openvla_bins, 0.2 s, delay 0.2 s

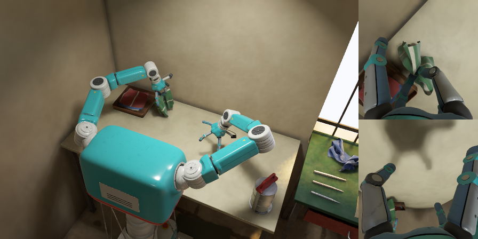R 165 101 1814, -44 53 72, -81 10 -57, 110, tips 0 -62 123, 96 0 108, 0 62 123, -96 0 108. L -96 -147 1992, 27 59 76, 89 15 -43, 0, tips 0 2 121, 76 0 122, 0 -10 121, -75 0 122. Base. Camera 1460, 0 -71 -71

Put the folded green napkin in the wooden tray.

128 128 128 128 128 128 223 128 128 128 128 128 128 128 128 128 128 128 128 116 129 137 128 128 128 0 128 128 128 128 128 128 128 128 128 128 128 128 128 128 128
